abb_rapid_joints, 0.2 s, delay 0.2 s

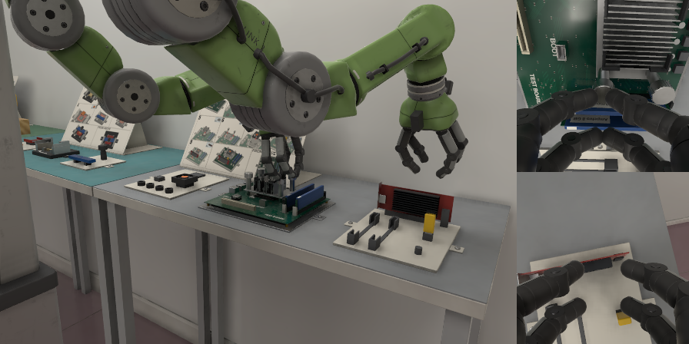R joints 17 -12 54 70 150 106 -131, 568 -336 1021, 42 -7 -90, -17 -99 0, 30, tips 18 -23 147, 18 23 147, -18 23 147, -18 -23 147. L joints -23 17 15 78 147 128 -18, 512 -47 966, 1 -25 -97, 100 2 0, 5, tips 19 9 144, 18 -12 145, -18 -6 143, -18 7 144. Torso joints 844. Base. Camera -232 -488 1192, 79 56 -25, 58 -82 1
T_ROB_R: MoveAbsJ [17.5,-12.0,54.0,70.4,149.8,105.8,-130.6], vmax, fine, tool0;
T_ROB_R: g_MoveTo 29.6;
T_ROB_R: Set_thumb [18.4,-22.6,146.5];
T_ROB_R: Set_index [18.4,22.9,146.8];
T_ROB_R: Set_middle [-18.4,23.1,146.9];
T_ROB_R: Set_ring [-18.4,-23.2,146.8];
T_ROB_L: MoveAbsJ [-22.9,16.6,14.8,77.6,147.4,128.4,-18.4], vmax, fine, tool0;
T_ROB_L: g_MoveTo 5.1;
T_ROB_L: Set_thumb [19.0,9.2,144.0];
T_ROB_L: Set_index [18.4,-11.9,144.7];
T_ROB_L: Set_middle [-18.4,-6.5,143.2];
T_ROB_L: Set_ring [-18.4,6.9,143.5];
Set_torso [844.4];
Set_base [0.0,0.0,0.0];

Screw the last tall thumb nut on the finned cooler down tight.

T_ROB_R: MoveAbsJ [17.5,-11.9,54.1,70.3,149.7,106.0,-130.7], vmax, fine, tool0;
T_ROB_R: g_MoveTo 29.9;
T_ROB_R: Set_thumb [18.4,-23.3,146.4];
T_ROB_R: Set_index [18.4,23.6,147.2];
T_ROB_R: Set_middle [-18.4,23.5,147.0];
T_ROB_R: Set_ring [-18.4,-23.6,146.9];
T_ROB_L: MoveAbsJ [-23.2,24.2,17.0,61.7,137.0,143.0,-84.2], vmax, fine, tool0;
T_ROB_L: g_MoveTo 6.8;
T_ROB_L: Set_thumb [18.0,11.0,145.1];
T_ROB_L: Set_index [18.4,-10.3,144.7];
T_ROB_L: Set_middle [-18.4,-8.7,144.5];
T_ROB_L: Set_ring [-18.4,10.5,144.7];
Set_torso [843.0];
Set_base [0.0,0.1,0.0];
